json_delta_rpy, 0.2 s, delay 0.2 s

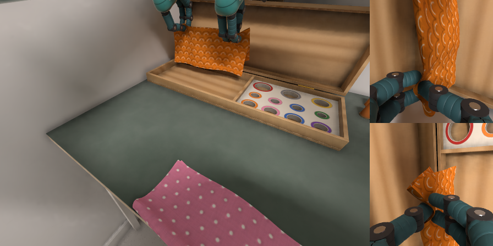R 680 -33 154, 54 -25 -80, -73 33 -60, 0, tips 0 -7 147, 12 5 148, -12 6 148. L 735 121 149, 53 -23 -82, -75 34 -58, 0, tips 0 -7 142, 12 -19 145, -12 -18 145. Base. Head 10 42. Camera 190 15 263, 73 13 -67, 18 -98 0

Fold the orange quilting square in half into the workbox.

{"right": {"position": {"x": 8.8, "y": -3.9, "z": -10.0}, "rotation": {"roll": -0.3, "pitch": -0.9, "yaw": -0.1}}, "left": {"position": {"x": 8.9, "y": -4.1, "z": -10.6}, "rotation": {"roll": -0.5, "pitch": -1.3, "yaw": 0.0}}}
